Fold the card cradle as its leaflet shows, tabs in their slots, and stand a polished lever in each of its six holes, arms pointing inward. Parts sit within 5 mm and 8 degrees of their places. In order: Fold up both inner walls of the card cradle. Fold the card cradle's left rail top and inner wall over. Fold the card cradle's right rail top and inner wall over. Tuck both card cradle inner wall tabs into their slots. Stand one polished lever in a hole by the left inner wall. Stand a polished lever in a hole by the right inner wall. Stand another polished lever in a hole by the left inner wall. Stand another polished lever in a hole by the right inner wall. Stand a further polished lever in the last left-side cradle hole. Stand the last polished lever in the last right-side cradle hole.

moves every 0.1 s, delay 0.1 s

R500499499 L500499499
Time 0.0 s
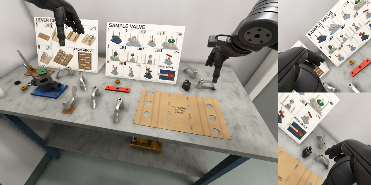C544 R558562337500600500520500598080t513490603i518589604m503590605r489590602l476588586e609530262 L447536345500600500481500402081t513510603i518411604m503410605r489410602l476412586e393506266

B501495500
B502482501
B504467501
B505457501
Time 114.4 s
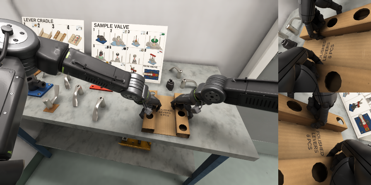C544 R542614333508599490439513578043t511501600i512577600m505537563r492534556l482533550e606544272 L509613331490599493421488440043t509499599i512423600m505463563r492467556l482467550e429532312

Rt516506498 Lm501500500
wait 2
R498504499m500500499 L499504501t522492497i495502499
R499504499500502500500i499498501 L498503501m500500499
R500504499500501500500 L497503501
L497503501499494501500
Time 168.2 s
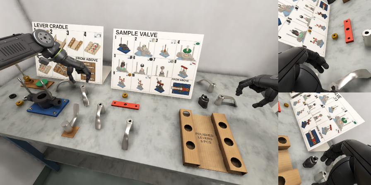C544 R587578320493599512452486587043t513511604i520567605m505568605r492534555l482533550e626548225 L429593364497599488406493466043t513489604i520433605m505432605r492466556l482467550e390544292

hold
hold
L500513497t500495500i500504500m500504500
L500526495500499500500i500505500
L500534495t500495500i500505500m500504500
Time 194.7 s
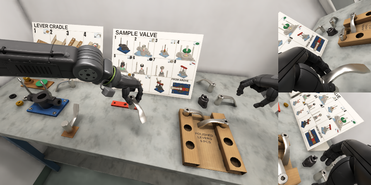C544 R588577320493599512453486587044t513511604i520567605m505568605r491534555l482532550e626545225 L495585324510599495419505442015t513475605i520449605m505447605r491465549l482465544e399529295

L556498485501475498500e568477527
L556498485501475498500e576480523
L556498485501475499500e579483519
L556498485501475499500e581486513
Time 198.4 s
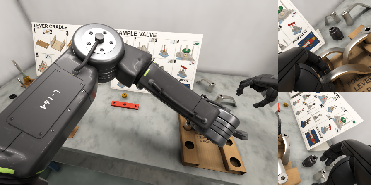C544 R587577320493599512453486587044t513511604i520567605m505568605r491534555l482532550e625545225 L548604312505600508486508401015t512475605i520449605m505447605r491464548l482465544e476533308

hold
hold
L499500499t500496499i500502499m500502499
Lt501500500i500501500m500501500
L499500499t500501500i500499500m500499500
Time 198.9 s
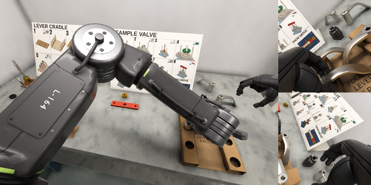C544 R587577320493599512453486587044t513511604i520567605m505568605r491534555l482532550e625545225 L548605312505600508486508401015t512476605i520449605m505447605r491464548l482465544e475533308

Lt500501500i500498500m500498500
Lt500502500i500497500m500497500
L498497499t500503500i500497500m500497500
L495483500t500507500i500491500m500492500r500500501l500500501
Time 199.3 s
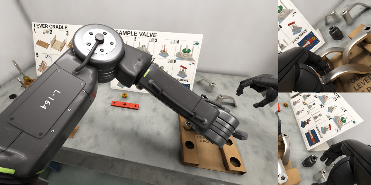C544 R587577320493599512453486587044t513511604i520567605m505568605r491534555l482532550e625545225 L548605312505600508486508401020t512478605i520446606m506444606r491464548l482465544e476533308

L490468503t500511500i500487500m500488500r500500503e486478498
L477461509500498500500r500500504l501502503e475468497
L462464516500496501500l500501503e466458493
L449473522500494501500r500502503e460452488
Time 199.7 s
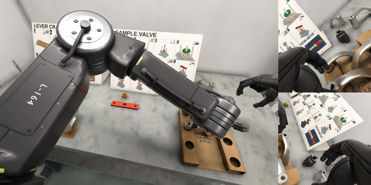C544 R587577320493599512453486587044t513511604i520567605m505568605r491534555l482532550e625545225 L543596314505600508487508401042t512488605i520434606m506433606r491465551l482466546e471528308

L441481526500493502500r500502503l500500501e458452484
L436487528500492502500r500501503l500500501e454462487
L434490529499492502500l500500501e449476492
L433492530499492503500l500500501e445487496
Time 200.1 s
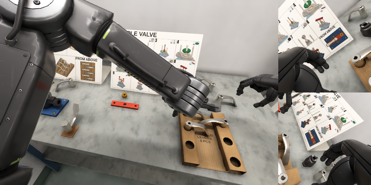C544 R587577320493599512453486587044t513511604i520567605m505568605r491534555l482532550e625545225 L525590322503600508494509401045t512490605i520433606m506432606r492466555l482466548e458513304

L433493529499493503500e444494497
L434495529500493503500l501500501e444499496
L434496529500493502500e444502494
L433498529500493502500e445505492
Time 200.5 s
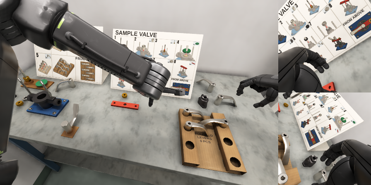C544 R588577320493599512453486587044t513511604i520567605m505568605r491534555l482532550e625545225 L505588332500600508501508400045t512490605i520433606m506432606r491466555l482467549e440510303

L433498529500493502500l500501501e444511491
L433499529500493503500e445515490
L434500529500492503500e448517488
L434500529500492503500e453516486
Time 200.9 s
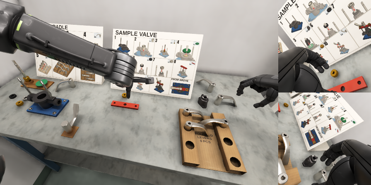C544 R588577320493599512453486587044t513511604i520567605m505568605r491534555l482532550e625545225 L484587342498600507509507401045t512490605i520433606m506432606r492466556l482467550e421512300

L434500529500492502500
L434500529500493502500e455525485
L434501529500493502500e457529485
L434502529500493502500e460534486
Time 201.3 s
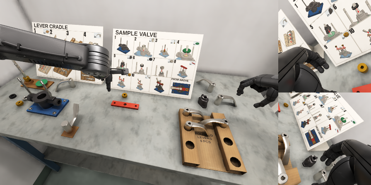C544 R588577320493599513453486587044t513511604i520567605m505568605r491534555l482532550e625545225 L463587352495600507517507402045t512490605i520433606m506432606r492466556l482467550e405518295

L434504529500493503500e465532486
L434505528499493503500e471530487
L434505528500493503500e475531488
L434506529500492502500e479529489
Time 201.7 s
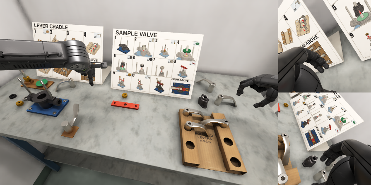C544 R588577320493599512453486587044t513511604i520567605m505568605r491534555l482532550e626545225 L442588361492600505524507403045t512490605i520433606m506432606r492466556l482467550e393529290

L434507529500492502500e483529492
L434508529500492502500e488522494
L434508529500493502500e492519497
L435508529500493502500e496516500
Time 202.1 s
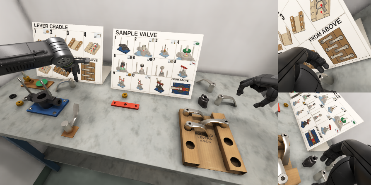C544 R588577320493599512453486587044t513511604i520567605m505568605r491534555l482532550e626545225 L421591371490599503532506405045t512490605i520433606m506432606r492466556l482467550e387538287

L438507527500493502500
L455505519
hold
L491500504
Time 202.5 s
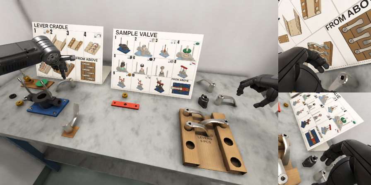C544 R588577320493599512453486587044t513511604i520567605m505568605r491534555l482532550e626545224 L403594379489599502538506408045t512490605i520433606m506432606r492466556l482467550e386542286

hold
hold
hold
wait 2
L501499499
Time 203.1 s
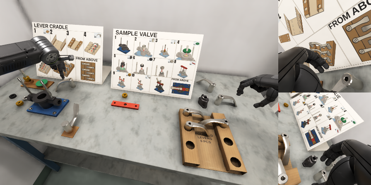C544 R588577320493599512453486587044t513511604i520567605m505568605r491534555l482532550e626545224 L401594380488599502538507408045t512490605i520433606m506432606r492466556l482467550e386542287

L502498499
hold
hold
hold
hold
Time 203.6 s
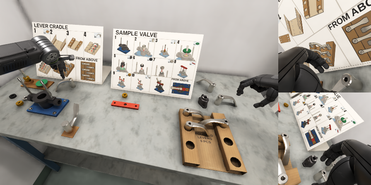C544 R588577320493599512453486587044t513511604i520567605m505568605r491534555l482532550e626545225 L402593380488599502538507408045t512490605i520433606m506432606r492466556l482467550e386542287

L499513499500499500500t501495500i500505500m500506500
L499526499500498500500
L499534499t500495500i500506500m500506500e502515506
L500532499t500495500i500506500m500506500
L499522499t500495500i500506500m500506500
